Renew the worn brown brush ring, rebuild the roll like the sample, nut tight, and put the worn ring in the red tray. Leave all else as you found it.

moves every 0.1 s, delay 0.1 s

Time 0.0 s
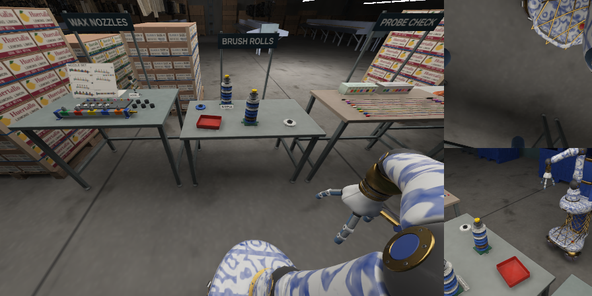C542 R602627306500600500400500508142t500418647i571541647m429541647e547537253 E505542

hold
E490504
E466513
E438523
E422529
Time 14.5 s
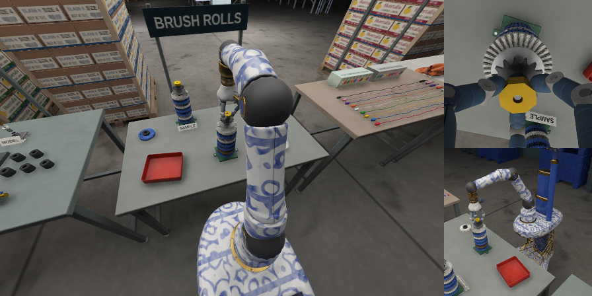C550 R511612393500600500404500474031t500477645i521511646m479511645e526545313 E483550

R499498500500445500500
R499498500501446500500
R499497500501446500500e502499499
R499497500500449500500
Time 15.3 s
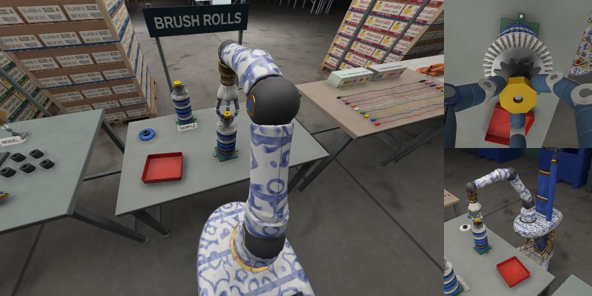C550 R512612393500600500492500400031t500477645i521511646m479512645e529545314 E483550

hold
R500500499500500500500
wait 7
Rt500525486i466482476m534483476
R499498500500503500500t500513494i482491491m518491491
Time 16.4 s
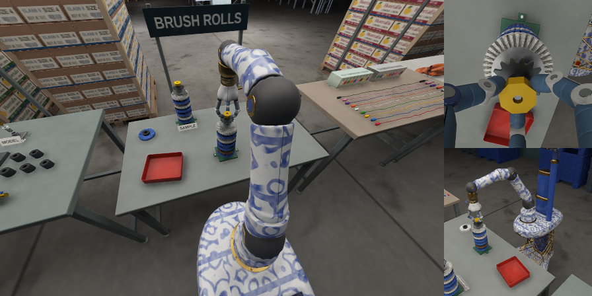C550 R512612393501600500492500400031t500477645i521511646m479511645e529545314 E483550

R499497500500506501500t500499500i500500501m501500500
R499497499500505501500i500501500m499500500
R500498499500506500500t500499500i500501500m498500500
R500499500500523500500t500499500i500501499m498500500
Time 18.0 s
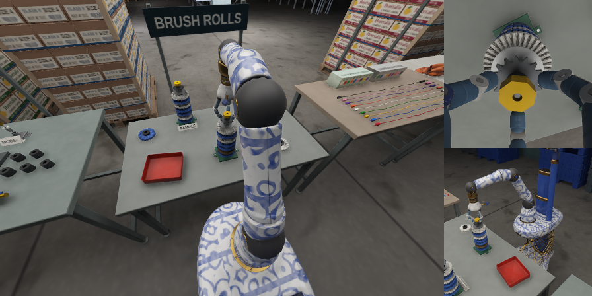C550 R511611393500600500437500578048t500468647i528516646m472516646e521545313 E483550

R500500500500554500500
R500500500500554500500
R500500500500554500500
R500500500500554500500
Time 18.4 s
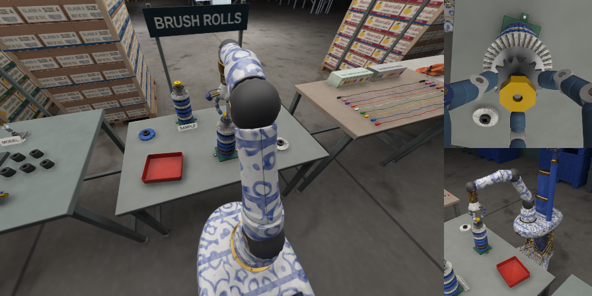C550 R511611393500600500526500597048t500468647i528516646m472516646e519545313 E483550

R500500500500554500500
R500500500500554500500
R500500500500554500500e490501499
R501499500500555500500
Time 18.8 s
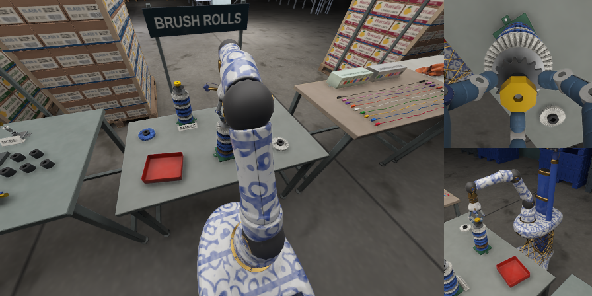C550 R511611393500600500588500547048t500468647i528516646m472516646e515546312 E483550

R500499499500554500500
R500500500500554500500
R500500500500555500500
R500500500500555500500
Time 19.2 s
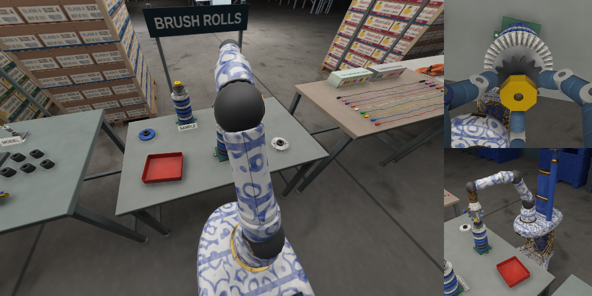C550 R511611394500600500597500476048t500468647i528516646m472516646e512547312 E483550

R500500500500550500500
R500500500500531500500
R500500500500510500500
hold
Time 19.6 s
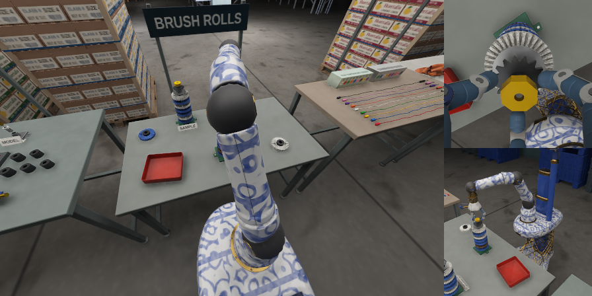C550 R511611393500600500567500426048t500468647i528516646m472516646e509547312 E483550

hold
Rt500503500i498499500m502499500
R500500500500497500500t500508500i493496500m506497500
R500500500500495500500t500512500i490494500m509495501
R500499500500496500500t500510500i490494500m509495500
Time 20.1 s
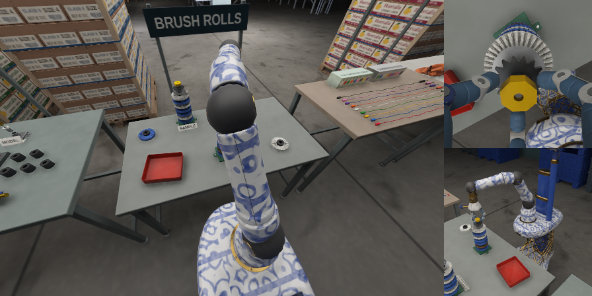C550 R511611394500600500570500428036t500475647i523513647m477513646e510547312 E483550

R500499500500495500500t500501499i498499499m501500499
R500499499500476500500t500507496i491494495m507496496
R500499499500456500500t500513493i484490491m515492492
R500497499500448500500t500514494
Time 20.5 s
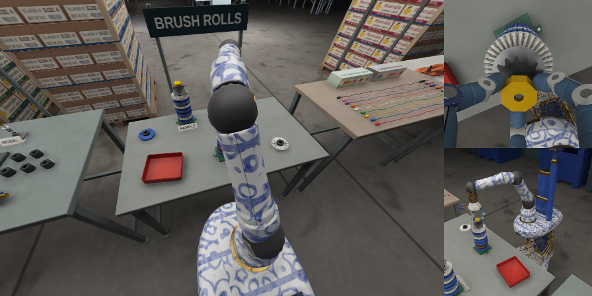C550 R511611393500600500591500458033t500476646i522513646m479512646e511547312 E483550

R500497499500446500500t500515494i483489491m516491492
R501497499501446500500t500516493i481488490m518490491
R501497500501446500500t500517493i480487489m519489490
R501498500500445500500
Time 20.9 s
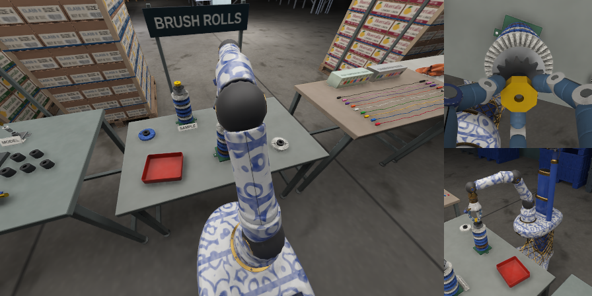C550 R511611393500600500596500528032t500477646i521512646m479512646e515546312 E483550

R501498500500445500500
R500498500500446500500
R500498500500446500500
R500498500500446500500
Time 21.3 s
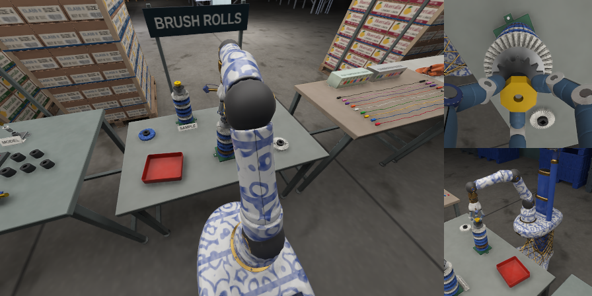C550 R511611393500600500543500590032t500476646i521512646m478512646e519545312 E483550

R500498500500445500500
R500498500500445500500
R500498500500446500500
R500499500500446500500
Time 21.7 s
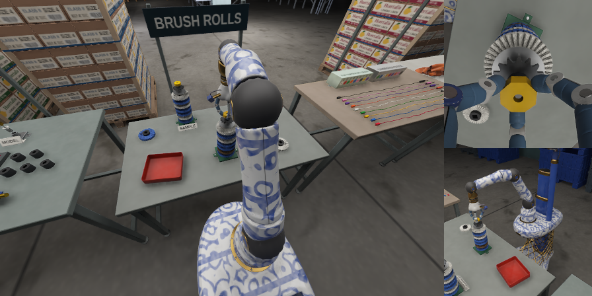C550 R511611393500600500462500593032t500476646i521512646m478512646e522545313 E483550

R500498500500446500500
R500498500500446500500
R499499500500446500500
R499498500500446501500
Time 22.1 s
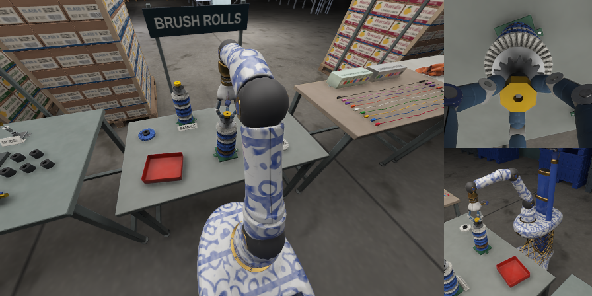C550 R512611393501600500406501535032t500476646i521512646m479512646e524545313 E483550

R499498500500445500500
R499499500500446500500
R499499500500445500500
R499498500500446500500
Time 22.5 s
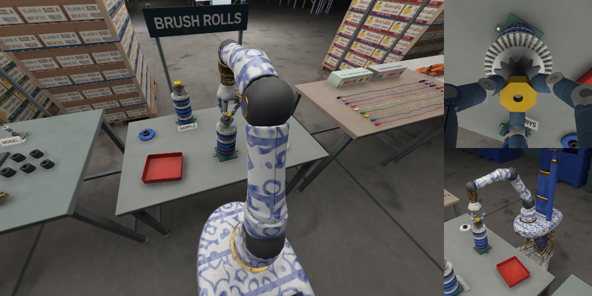C550 R512611393500600500417500444032t500476647i521512646m479512646e527545314 E483550

R499499500500446500500
R499499499500445500500
R499498499500450500500
R499498499500469500500
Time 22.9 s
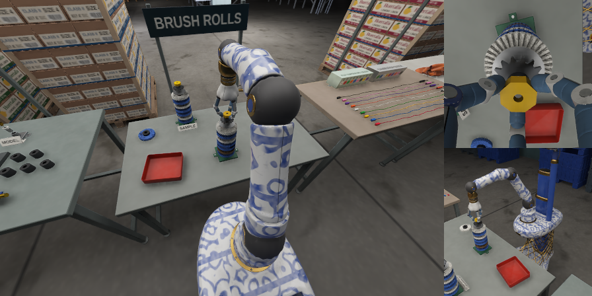C550 R512611393500600500474500403032t500476647i521512646m479512646e530545314 E483550

hold
hold
R499499499500500500500
Rt500517492i481487489m519490491
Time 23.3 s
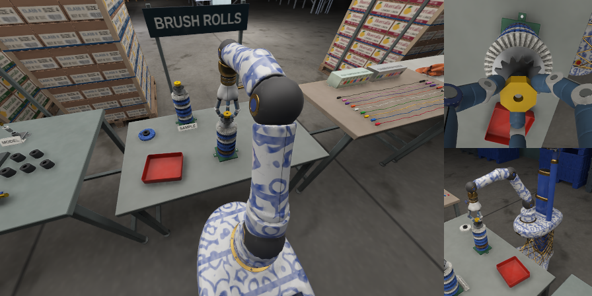C550 R511611393500600500492500400032t500476647i521512646m479512646e530545314 E483550

R500500500
hold
R500499499
hold
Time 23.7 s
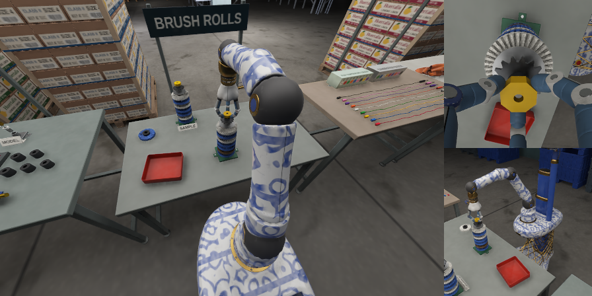C550 R512611394500600500492500400032t500476646i521511646m479512646e530545314 E483550

R500500500
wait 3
Ri481488490m517490492
R500499499500503500500t500508497i491494496m508495497
R499498499500505500500t500499500i500500501m501500500
R499498499500504500500i501501500m499500500
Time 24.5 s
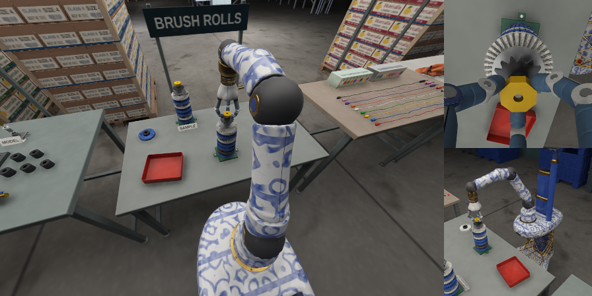C550 R511611393500600500488500401034t500475647i523511647m479512646e530545314 E483550

R500499500500505500500t500499500m498501500
R500500500500523501500t500499499i501501499
R500500500500544501500t500497500i502502500m497501500
R500499499500553500500t500494500i504504500m495503500
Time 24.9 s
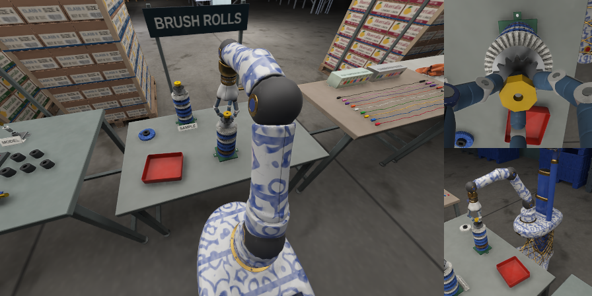C550 R511611394500600500445500417040t500472646i525513647m476514646e529545314 E483550

R500499500499554500500m495503500
R500500500499555500500i502502500m497502500
R500501500500554500500
R500500500500554500500
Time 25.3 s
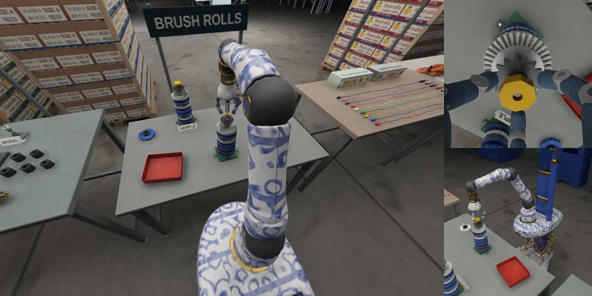C550 R511611393500600500401500484048t500468647i528516647m472516646e527545313 E483550

R500499500500555500500
R500500500500555500500
R500500500500554500500
R500500500500554500500
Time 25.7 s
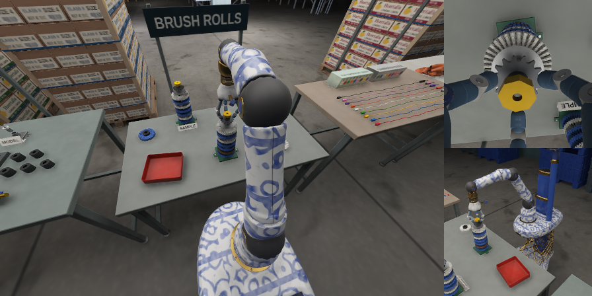C550 R511611394500600500422500563048t500468647i528516647m472516646e524545313 E483550

R500500500500555501500
R500499500500554501500
R500500500499554500500
R500500500499554500500
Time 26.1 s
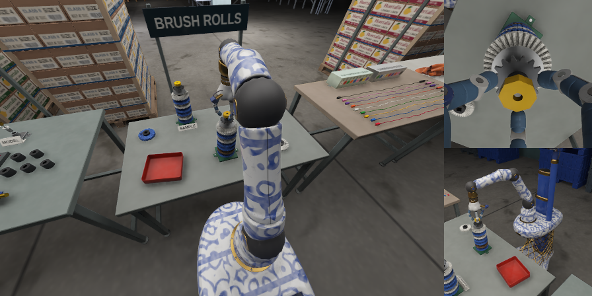C550 R511611393500600500484500599048t500468647i528516647m472516646e521545313 E483550

R501500500500554500500
R500500500500555500500
R500500500500553500500
R500500500500554500500
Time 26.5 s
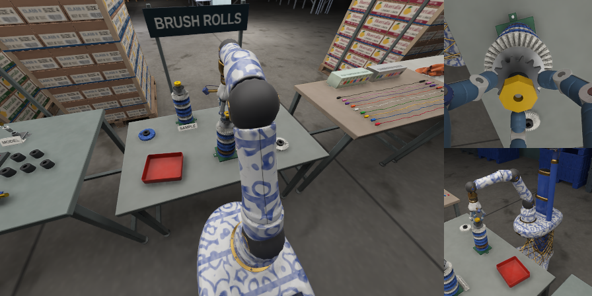C550 R511611393500600500562500578048t500468647i528516647m472516646e519545312 E483550

R500499500500554500500
R500500500500554500500
R500500500500554500500
R500500500500554500500
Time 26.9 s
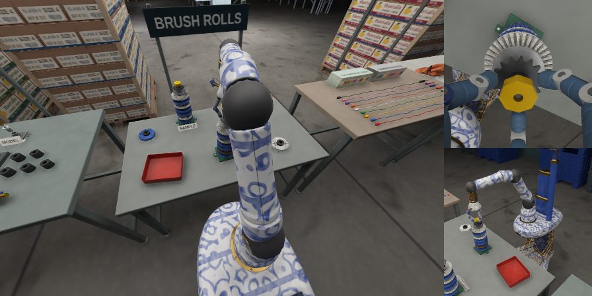C550 R511611394500600500600500496048t500468647i528516647m472516646e516546312 E483550

R500500500500554500500
R500499499500554500500e488502499
R500499499500550500500
R500500500500531500500
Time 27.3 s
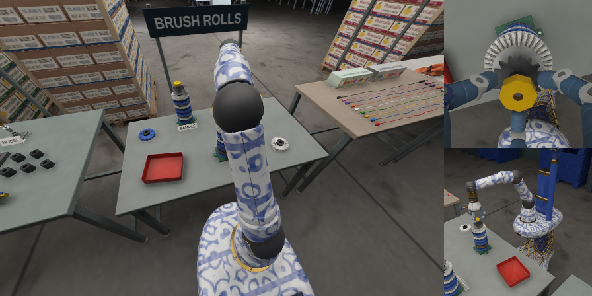C550 R511611393500600500570501429048t500468647i528516647m472516646e511547312 E483550

R501500500500511500500
R500500500
hold
Rt500503500i497499500m502499500
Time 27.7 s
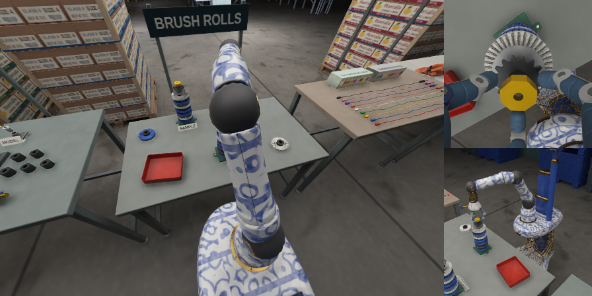C550 R511611393500600500567500426048t500468647i528516647m472516646e511547312 E483550

R500500500500497500500t500508500i492496500m506496500
R500500500500495500500t500512500i489494500m510494500
R501500500500496500500t500510500i491495500m510494500
R500499500500494500500t500502499i496497498m502499499
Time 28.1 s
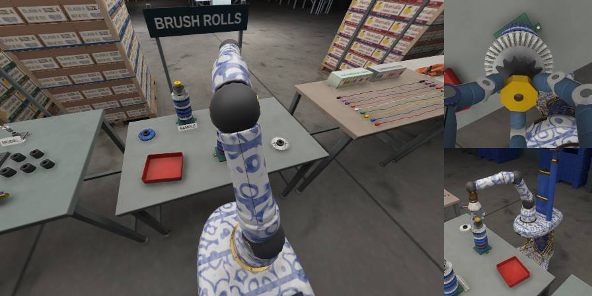C550 R511611394500600500571501429034t500475648i522513648m478512647e511547312 E483550

R500499499500477499500t500509495i488492493m509495494
R500499499500457499500t500515492i481488488m517491490
R500497500500447500500t500513494i484489491m514493493
R500496500500446500500t500514494i483489491m516492493
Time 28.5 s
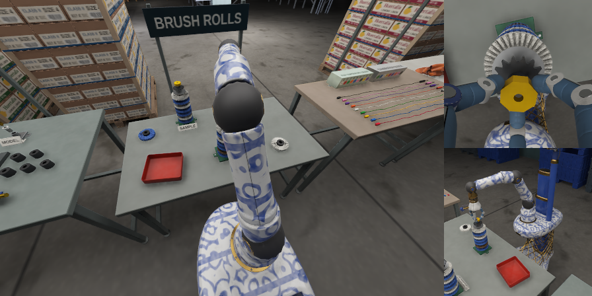C550 R511611393500600500597500477032t500476646i521513646m479512646e514546312 E483550

R501497499500445500500t500515493i481487489m518491491
R500498499500445500500t500516492i480486488m520490490
R500498500500446500500
R501497500500447500500t500516493
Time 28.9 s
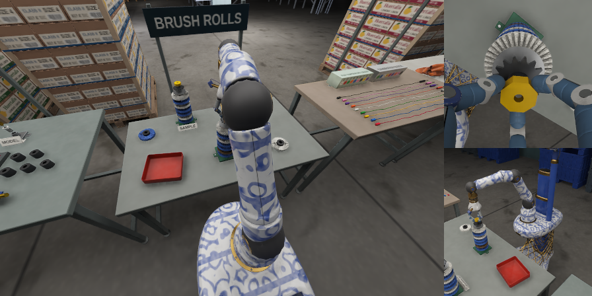C550 R511611393500600500576500565032t500476646i521512646m479512646e517546312 E483550

R501498500500445500500
R500498500500445500500
R500498500500445500500
R500499500500446500500
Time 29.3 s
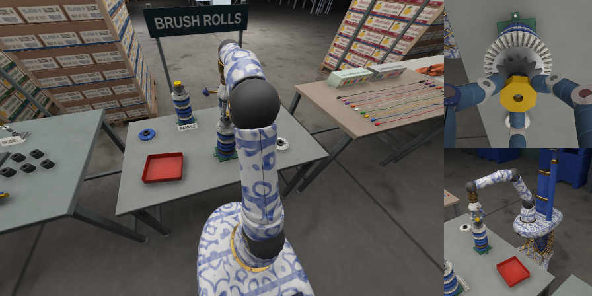C550 R511611393500600500503500600032t500476646i521512646m479511646e520545312 E483550

R500498500500447500500
R500497500500446500500
R500496500500445500500
R500496500500445500500
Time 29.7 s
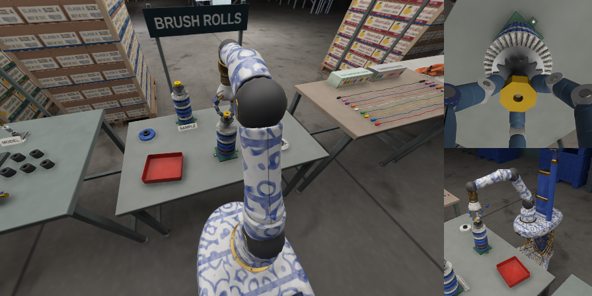C550 R512611393500600500436500576032t500475646i521512646m479511646e523545313 E483550

R500495500500446500500
R500495500500447500500
R500496500500446500500
R499496500500445500500
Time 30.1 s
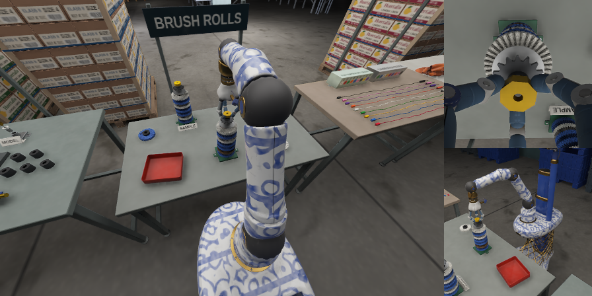C550 R512611393500600500400500494032t500475646i521512646m479511646e526545313 E483550

R499496500500446500500
R499496500500446500500i480487489m519491491
R500497499500445500500
R500497499501445501500
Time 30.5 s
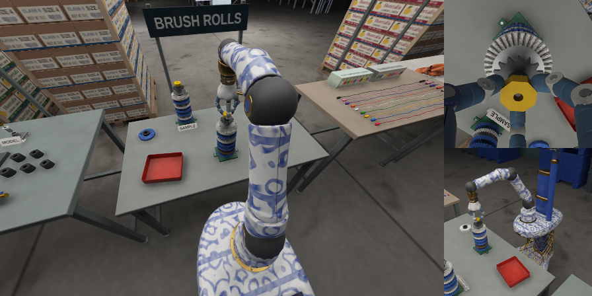C550 R512611393500600500438500422032t500475646i521511646m479512646e529545314 E483550

R500496499500446501500
R500496499500450500500
R499496499500469500500
hold
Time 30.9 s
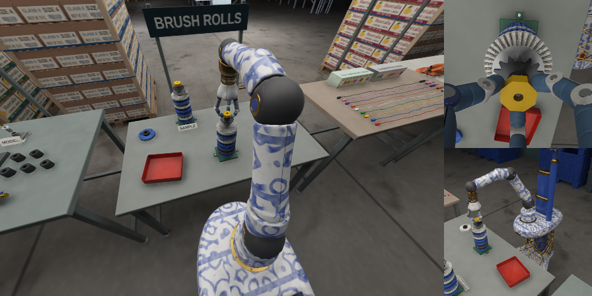C550 R511611393500600499491499400032t500475646i521511647m479512646e531545314 E483550

hold
R500496499501500500500
hold
hold
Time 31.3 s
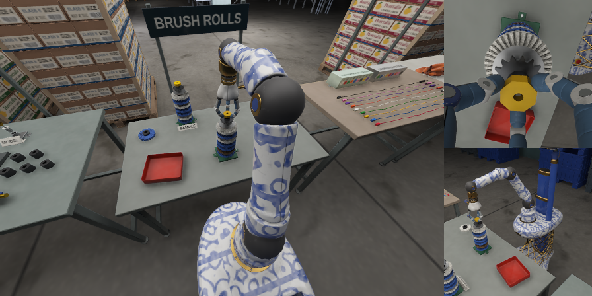C550 R511611393500600500492500400032t500475646i521511647m479512646e531545314 E483550

R500497499500503500500t500513495i484490492m514493493
R500498499500505500500t500504499i494496498m505497498
R500498499500504500500t500499500i500501500m499500500
R500498500500505500500t500499500i501501500m499500500
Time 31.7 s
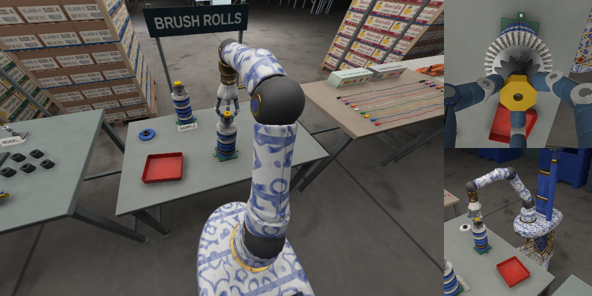C550 R511610393500600500486500401035t500473647i523511647m478513646e531545314 E483550

R500499500500523500500t500499500i501502500m498501500
R500500500500544500500t500498500i501502500m498501500
R500500500499553500500t500495500i504504499m495503500
R500500500499554500500m494503500
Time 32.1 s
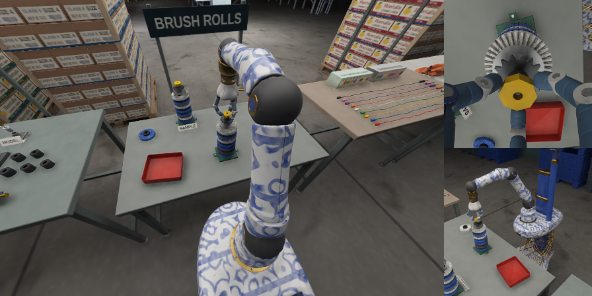C550 R511610394500600500436500423041t500471647i525514647m476514646e529545314 E483550

R500500500500554500500m496502500
R500500499500554500500
R500500500500554500500t500499500
R500500500500554500500
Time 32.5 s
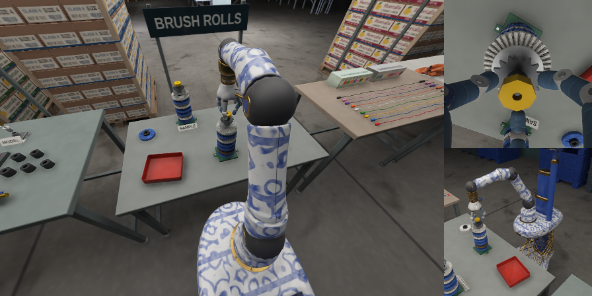C550 R511610393500600500400500495048t500468647i528516646m472516646e526545313 E483550

R500499500500554500500
R500499500500554500500
R500500500500555501500
R500500500500554501500
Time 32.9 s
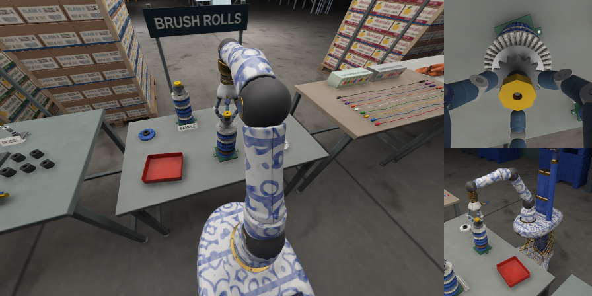C550 R511610393500600500430500571049t500468647i528516646m472516646e524545313 E483550

R500500500500553500500
R500500500499554500500
R500500500500555500500
R500500500500554500500
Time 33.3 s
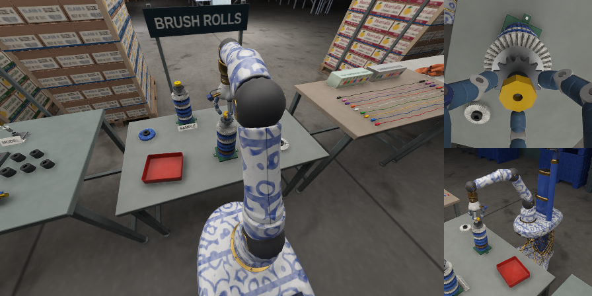C550 R511610393500600500505500600049t500468647i528516646m472516646e521545313 E483550

R500499500500554500500
R501499500500555500500
R501500500500554500500
R500500500500554500500
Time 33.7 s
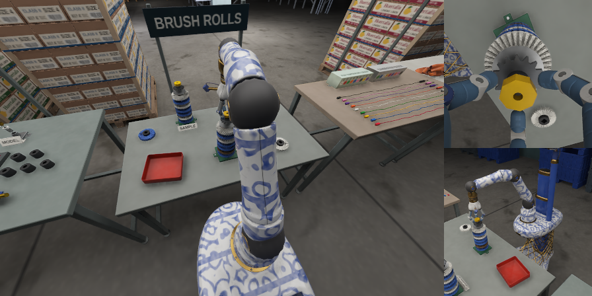C550 R511610394500600500583500556049t500468647i528516646m472516646e518545312 E483550

R500500500500554500500
R500500500500554500500
R500500500500554500500
R500500500500554500500
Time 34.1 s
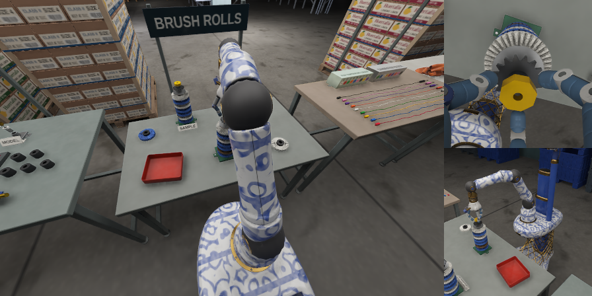C550 R511610394500600500599500486049t500468647i528516646m472516646e515546312 E483550

R500500499500554500500
R500499499500551500500
R500499500500531500500
hold
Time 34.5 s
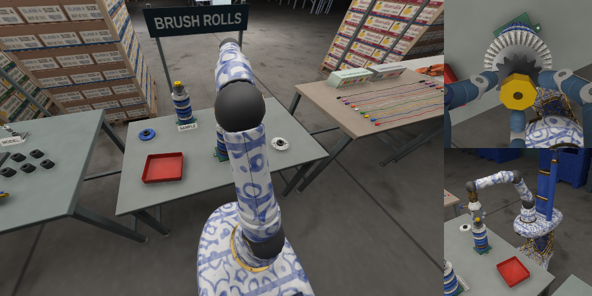C550 R511610393500600500568500427049t500468647i528516646m472516646e513546312 E483550

hold
R500500500
Rt500503500i498499500m502499500
R500500500500497500500t500509500i493496500m507496500
R500500500500495500500t500512500i490495500m510494500
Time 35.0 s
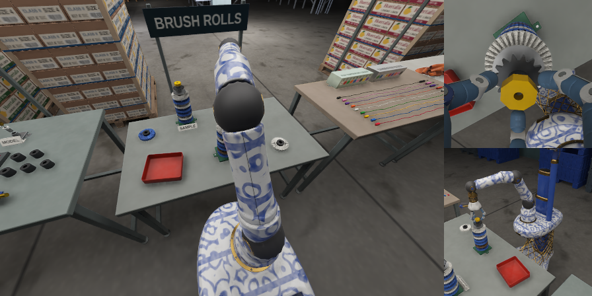C550 R511610393500600500569500427043t500471647i526515646m474515647e513547312 E483550

Rt500508500i490495500m510494500
R500500500500495500500t500503498i497499498m503498498
R501499499500476500500t500510495i490494494m510494494
R500498500500456500500t500516492i482489490m518491490
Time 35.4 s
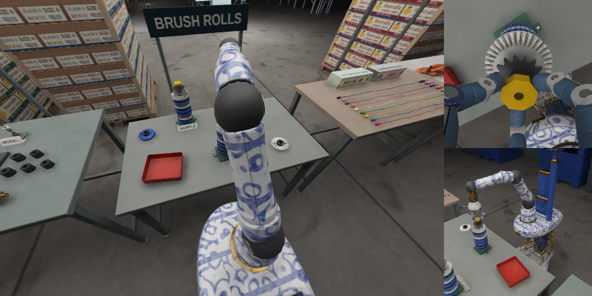C550 R511610393500600500576500435034t500475647i522514647m478512647e514546312 E483550

R501497500500448500500t500517492i481487489m520491489
R501497500501446500500i482486490
R501497500501446500500m520492490
R500498500500445500500
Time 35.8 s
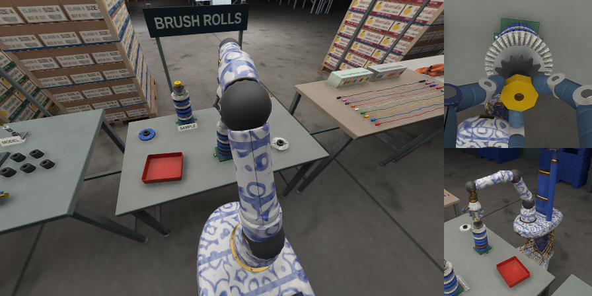C550 R511610393500600500600500508032t500477646i521513646m479510646e517545312 E483550

R500498500500445500500
R500498501500446500500
R500498501500446500500
R500498501500445500500
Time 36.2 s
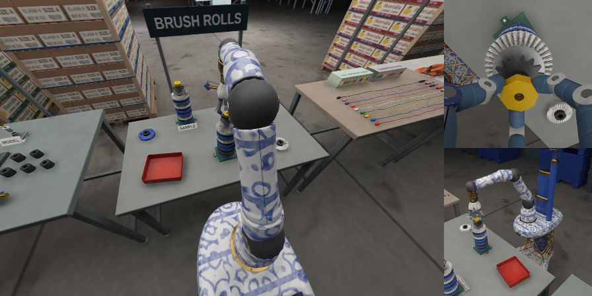C550 R511610393500600500552500585032t500477646i521513646m479510646e520545313 E483550

R500498501500446500500i483485490m521493490
R499498501500446501500
R499498501500445501500
R499498500501446500500
